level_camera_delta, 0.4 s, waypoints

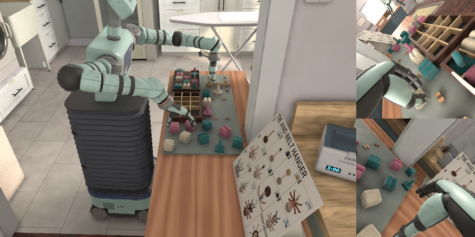R -8 705 970, 0 100 0, 100 0 -8, 81, tips 13 -10 103, 18 89 104, 3 90 105. L 168 774 1479, 0 100 -1, 4 1 100, 16, tips 13 -25 104, 18 -54 105, 4 -54 105. Base. Camera 849, -1 57 82, 100 3 0

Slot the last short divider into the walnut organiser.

R500500500500500500500 L545515560501500500499t500500500i499500501m500500500 B500500500
